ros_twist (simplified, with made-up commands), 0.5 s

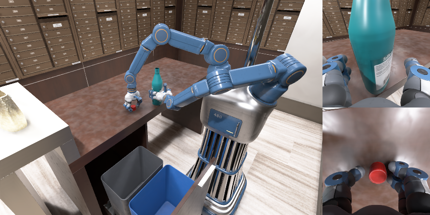R 357 -558 885, 0 0 -100, 99 -14 0, 43, tips 0 -34 115, 15 32 117, -15 32 117. L 203 -456 967, -45 -88 -14, -89 45 1, 111, tips 0 68 116, 15 -66 118, -15 -66 118. Camera 1000 218 1539, -64 -53 -56, -64 77 0

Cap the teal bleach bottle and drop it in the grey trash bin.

right_twist: {linear: {x: 0.000, y: 0.001, z: -0.002}, angular: {x: 0.00, y: 0.00, z: 0.00}}
right_gripper: {position: 0.029}
right_thumb: {thumb_x: 0.000, thumb_y: 0.013, thumb_z: 0.001}
right_index: {index_x: 0.000, index_y: -0.014, index_z: 0.001}
right_middle: {middle_x: 0.000, middle_y: -0.014, middle_z: 0.001}
left_twist: {linear: {x: -0.027, y: -0.051, z: -0.008}, angular: {x: 0.00, y: 0.00, z: 0.00}}
left_gripper: {position: 0.096}
left_thumb: {thumb_x: 0.000, thumb_y: -0.014, thumb_z: 0.001}
left_index: {index_x: 0.000, index_y: 0.013, index_z: 0.001}
left_middle: {middle_x: 0.000, middle_y: 0.015, middle_z: 0.001}
